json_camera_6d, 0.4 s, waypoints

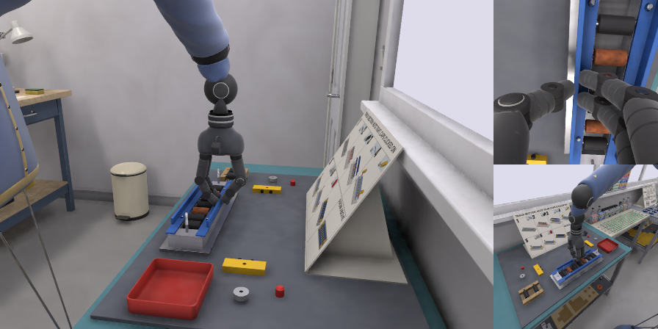R -64 77 971, -2 95 30, -99 -6 14, 2, tips 0 -12 177, 15 12 178, -15 12 178. Base. Camera 442, 1 -95 -30
{"arm": {"position": [-0.064, 0.077, 0.971], "rotation": [-0.151, 0.299, -0.942, -0.988, -0.063, 0.138], "gripper": 0.002, "thumb": [0.000, -0.012, 0.177], "index": [0.015, 0.012, 0.178], "middle": [-0.015, 0.012, 0.178]}, "base": [0.000, 0.000, 0.000]}

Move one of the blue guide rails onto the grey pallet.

{"arm": {"position": [-0.061, 0.061, 0.965], "rotation": [-0.151, 0.299, -0.942, -0.988, -0.062, 0.138], "gripper": 0.000, "thumb": [0.000, 0.002, 0.169], "index": [0.015, -0.001, 0.173], "middle": [-0.015, -0.001, 0.173]}, "base": [0.000, 0.000, 0.000]}
